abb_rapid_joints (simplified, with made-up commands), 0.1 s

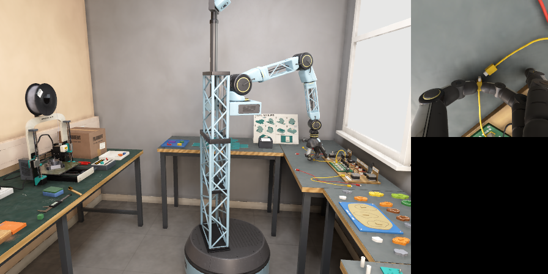R joints -9 68 -2 101 23 9 -37, 688 78 10, 6 3 -100, 93 37 7, 4, tips 0 -15 157, 30 103 173, 0 12 159, -30 117 163. Torso joints 738. Base. Camera -506 -1774 635, 19 96 -21, 98 -19 0
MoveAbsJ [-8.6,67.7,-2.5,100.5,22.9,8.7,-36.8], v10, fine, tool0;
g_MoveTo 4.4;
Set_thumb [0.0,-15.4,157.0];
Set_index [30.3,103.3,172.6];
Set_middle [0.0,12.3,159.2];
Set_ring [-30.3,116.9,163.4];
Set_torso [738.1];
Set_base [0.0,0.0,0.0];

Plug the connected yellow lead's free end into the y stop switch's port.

MoveAbsJ [-9.1,66.4,-3.1,101.1,22.8,10.2,-36.4], v60, fine, tool0;
g_MoveTo 0.0;
Set_thumb [0.0,-8.7,153.8];
Set_index [30.3,99.8,174.7];
Set_middle [0.0,1.2,153.7];
Set_ring [-30.3,108.9,169.4];
